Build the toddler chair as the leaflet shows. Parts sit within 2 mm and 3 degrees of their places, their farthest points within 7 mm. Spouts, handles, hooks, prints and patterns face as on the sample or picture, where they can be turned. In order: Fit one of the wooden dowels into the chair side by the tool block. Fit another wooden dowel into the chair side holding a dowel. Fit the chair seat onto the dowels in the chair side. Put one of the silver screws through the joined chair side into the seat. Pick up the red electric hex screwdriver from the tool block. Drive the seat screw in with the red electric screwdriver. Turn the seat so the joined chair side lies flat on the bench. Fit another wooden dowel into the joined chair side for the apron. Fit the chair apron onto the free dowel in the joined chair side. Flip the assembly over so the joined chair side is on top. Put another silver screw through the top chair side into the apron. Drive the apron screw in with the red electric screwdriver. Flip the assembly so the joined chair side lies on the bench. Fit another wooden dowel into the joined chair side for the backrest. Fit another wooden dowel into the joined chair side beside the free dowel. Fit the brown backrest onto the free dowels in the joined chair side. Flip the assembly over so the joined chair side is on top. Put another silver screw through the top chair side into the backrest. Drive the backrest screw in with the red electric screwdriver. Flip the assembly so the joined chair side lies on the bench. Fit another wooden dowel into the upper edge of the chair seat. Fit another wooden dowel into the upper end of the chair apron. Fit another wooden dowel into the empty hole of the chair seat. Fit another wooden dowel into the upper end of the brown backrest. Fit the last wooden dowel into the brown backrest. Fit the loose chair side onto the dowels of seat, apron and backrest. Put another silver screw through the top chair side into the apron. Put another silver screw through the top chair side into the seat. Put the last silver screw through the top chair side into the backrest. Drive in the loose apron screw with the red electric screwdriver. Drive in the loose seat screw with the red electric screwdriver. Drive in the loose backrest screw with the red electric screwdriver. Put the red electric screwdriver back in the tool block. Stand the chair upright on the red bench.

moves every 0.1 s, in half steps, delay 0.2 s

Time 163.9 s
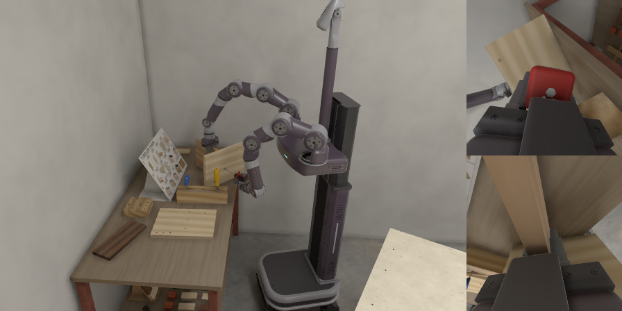C527 R466759749504600495576500565022e505647739 L509765696464524590453579461046e524683645

L494500508
L494500508
L494500508
L494500508
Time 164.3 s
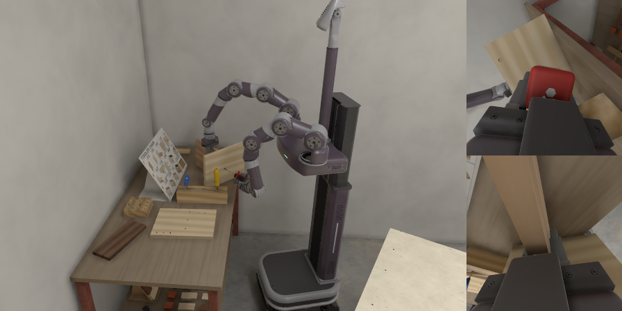C527 R466759749504600495576500565022e505647739 L509765696464524590453579461046e524683645

L494500508
L494500508
L494500508
L494500508
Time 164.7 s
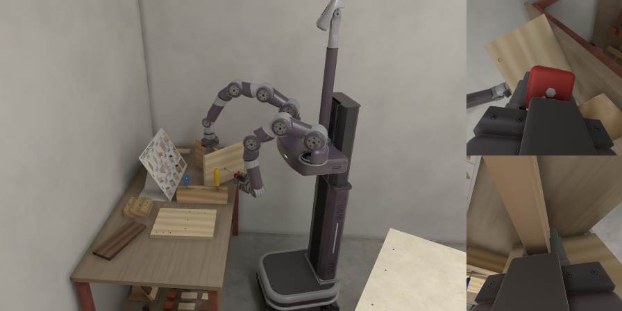C527 R466759749504600495576500565022e505647739 L509765696464524590453579461046e524683645

L494500508
L494500508
L494500508
L494500508
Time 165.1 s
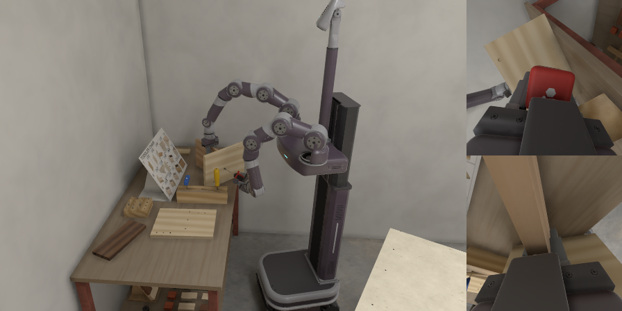C527 R466759749504600495576500565022e505647739 L509765697464524590453579461046e524683645

L494500508
L494500508
hold
hold
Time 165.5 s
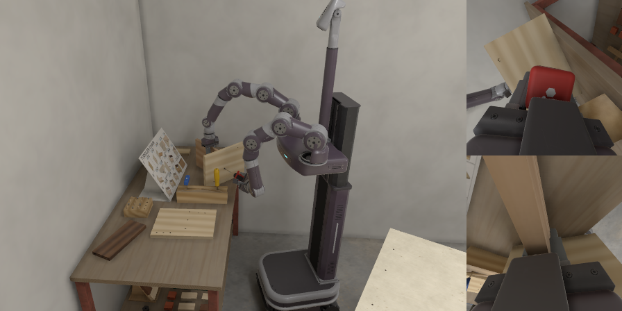C527 R466759749504600495576500565022e505647740 L508765697464524590453579461046e524683646

hold
hold
hold
hold
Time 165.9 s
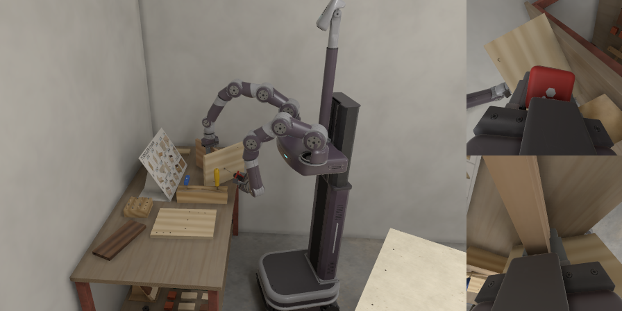C527 R466759749504600495576500565022e505647739 L508765697464523590453579461046e524683646

hold
hold
hold
hold
